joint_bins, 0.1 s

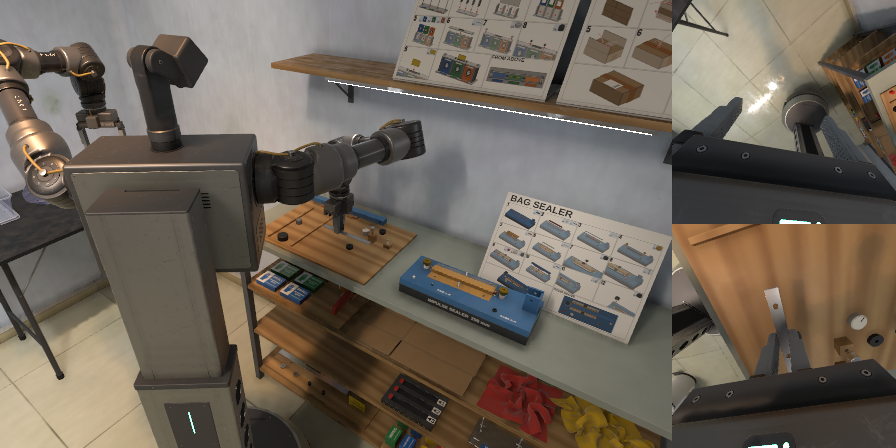R joints 92 56 -112 115 -71 -7 96, 435 -378 88, 0 0 -100, 78 -62 0, 15. L joints 136 37 -135 93 -75 34 136, 534 380 358, 0 0 -100, 0 -100 0, 110. Torso joints 807. Base. Camera -819 -331 864, 86 -2 -52, -3 -100 -1

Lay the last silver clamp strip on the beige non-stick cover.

130 142 128 134 126 127 120 23 128 128 128 128 128 128 128 255 128 128 128 128
